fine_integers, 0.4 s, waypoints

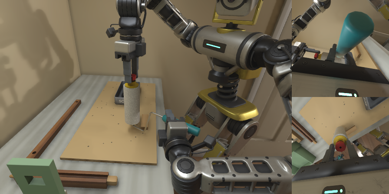R 459 12 247, -2 0 -100, -73 -68 1, 39. L 376 134 141, -34 -94 0, -1 0 -100, 25. Base. Camera 622 490 448, -37 -80 -48, -92 40 4
45912,1212,24699,28772,-12459,-236,3878,37585,13353,14115,-3551,-20240,20324,2533,0,0,0

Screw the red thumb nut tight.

45960,1240,24709,31435,1264,-298,3878,37587,13367,14167,-3603,-20200,20400,25,-22,2,-1
